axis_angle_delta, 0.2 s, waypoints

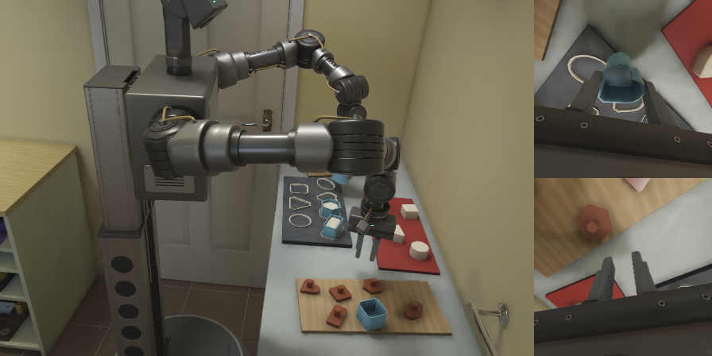R 537 -201 934, -1 1 -100, -95 31 1, 25. L 548 219 951, 0 1 -100, 48 -88 0, 55. Base. Camera 233 -1112 1647, 4 88 -48, 100 -2 5

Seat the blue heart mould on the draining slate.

right position: 1.1 -3.2 -0.4; rotation: -0.23 -0.06 0.97 2.1
left position: -2.9 -3.8 -1.0; rotation: -0.11 -0.03 0.99 4.5; gripper: 5.4
base: 0.0 0.0 0.0
